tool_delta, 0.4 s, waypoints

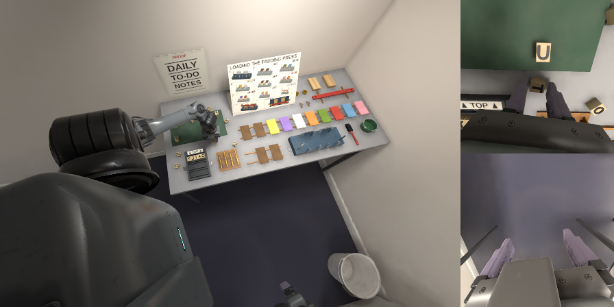R 219 783 -265, 0 100 0, 41 0 -91, 94. L -104 939 452, 0 100 0, 100 0 8, 36. Base. Head 66 69. Camera 1769, 0 93 36, 100 0 0

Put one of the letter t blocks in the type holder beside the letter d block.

R500500500 L500500505500500500478 B500500500
